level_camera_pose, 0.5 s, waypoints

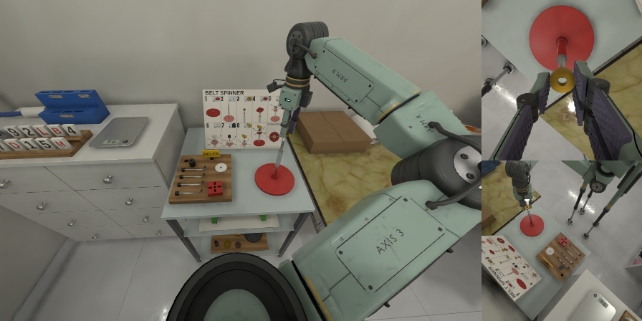R 153 316 458, 0 100 0, 60 0 80, 25. Base. Head -3 45. Camera 586, 0 71 70, 100 0 0
R538579365500600500560500580025 B500500500 E500500

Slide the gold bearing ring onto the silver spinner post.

R538586365500600500560500580001 E501500
